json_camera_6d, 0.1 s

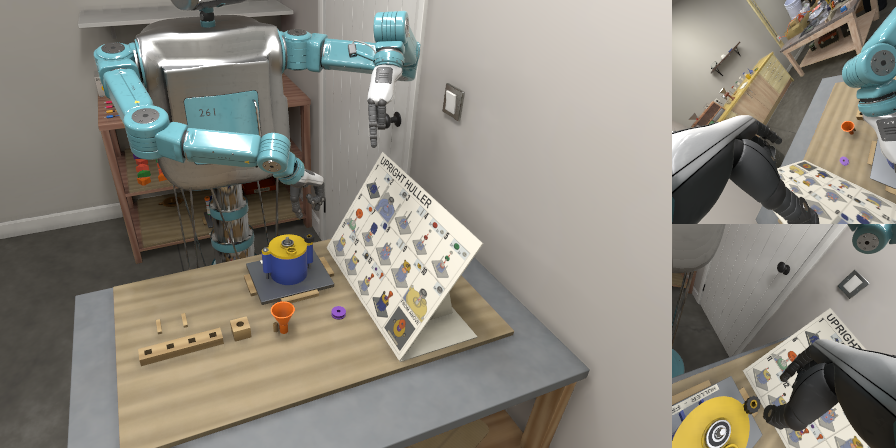R -70 -36 1252, -1 83 56, 74 -37 56, 25, tips 15 19 124, 15 75 125, 6 43 74. L 88 -203 1089, -1 83 56, 14 -55 82, 71, tips 15 12 123, 15 -105 124, 6 -44 74. Base. Camera 881, 1 -83 -55
{"right": {"position": [-0.070, -0.036, 1.252], "rotation": [-0.671, -0.417, 0.613, 0.742, -0.366, 0.562], "gripper": 0.025, "thumb": [0.015, 0.019, 0.124], "index": [0.015, 0.075, 0.125], "middle": [0.006, 0.043, 0.074]}, "left": {"position": [0.088, -0.203, 1.089], "rotation": [-0.990, -0.084, 0.110, 0.138, -0.550, 0.824], "gripper": 0.071, "thumb": [0.015, 0.012, 0.123], "index": [0.015, -0.105, 0.124], "middle": [0.006, -0.044, 0.074]}, "base": [0.000, 0.000, 0.000]}

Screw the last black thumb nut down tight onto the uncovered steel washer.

{"right": {"position": [-0.070, -0.036, 1.252], "rotation": [-0.671, -0.417, 0.613, 0.742, -0.366, 0.562], "gripper": 0.025, "thumb": [0.015, 0.019, 0.124], "index": [0.015, 0.075, 0.125], "middle": [0.006, 0.043, 0.074]}, "left": {"position": [0.094, -0.202, 1.092], "rotation": [-0.990, -0.084, 0.110, 0.138, -0.550, 0.824], "gripper": 0.063, "thumb": [0.015, 0.003, 0.125], "index": [0.014, -0.096, 0.126], "middle": [0.006, -0.043, 0.075]}, "base": [0.000, 0.000, 0.000]}
